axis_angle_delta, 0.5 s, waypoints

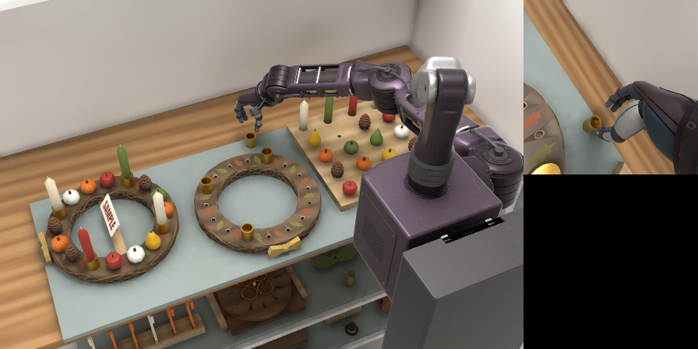R 661 56 952, 0 0 -100, 94 34 0, 36, tips 13 15 104, 20 64 106, 5 63 105, -8 34 56, -18 32 50. Base. Camera -514 516 2074, 64 -27 -72, -40 -92 -1

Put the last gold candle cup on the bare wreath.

position: 0.2 -0.1 -4.9; rotation: 0.07 -0.76 0.65 0.5; gripper: 3.6; thumb: 0.0 0.0 0.0; index: 0.0 0.0 0.0; ring: 0.0 0.0 0.0; little: 0.0 0.0 -0.1
base: 0.0 0.0 0.0
